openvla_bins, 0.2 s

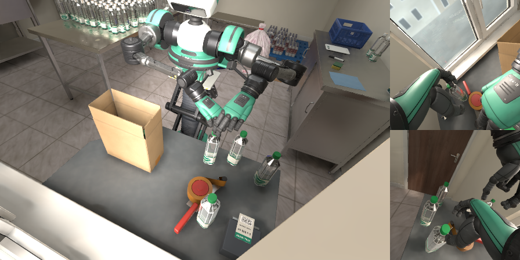R 88 -24 767, 16 66 74, 72 43 -54, 54, tips 15 12 124, 24 81 125, 6 82 125, -10 40 66, -22 39 59. L 94 -6 628, -23 71 66, 60 -43 68, 55, tips 15 -12 125, 24 -81 125, 7 -82 125, -10 -40 66, -22 -39 60. Base. Camera 792, 8 -69 -72

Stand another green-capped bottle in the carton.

129 140 143 128 125 125 88 128 135 128 128 121 128 128 120 128 128 128 128 128 128 128 128 128 128 128 128 128 146 128 128 128 128 128 128 128 128 128 128 128 128 128 128 128 128 128 128
